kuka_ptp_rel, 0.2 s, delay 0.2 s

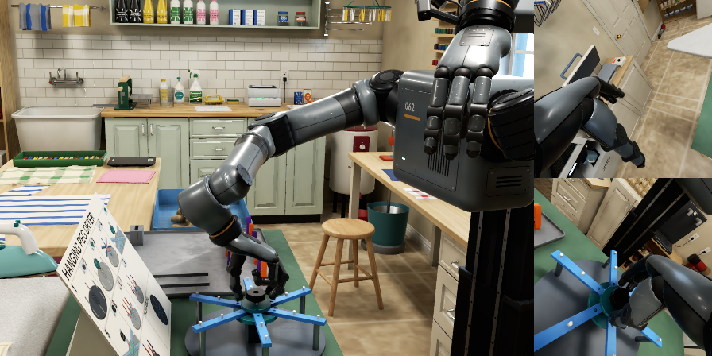R joints 67 28 -69 81 107 -100 -113, 475 -21 104, -1 2 -100, -100 5 1, 47, tips 16 14 124, 26 78 124, 6 79 124, -13 41 66. L joints 69 147 -38 144 108 -79 71, 362 397 481, -1 0 -100, -73 -69 0, 96, tips 17 13 122, 29 -106 123, 6 -107 125, -18 -107 121. Torso joints 803. Base. Camera 808 1005 605, -32 -92 -24, -95 32 2

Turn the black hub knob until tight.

R: PTP_REL {A1 -0.08, A2 0.19, A3 0.03, A4 0.17, A5 0.01, A6 0.02, A7 -0.07}
R: GRIP(38.2)
R: SET_thumb({thumb_x 0.0, thumb_y 2.4, thumb_z 0.0})
R: SET_index({index_x -0.2, index_y -2.0, index_z 0.0})
R: SET_middle({middle_x 0.0, middle_y -2.0, middle_z 0.0})
L: PTP_REL {A1 -0.02, A2 -0.13, A3 0.32, A4 0.08, A5 0.09, A6 -0.21, A7 0.23}
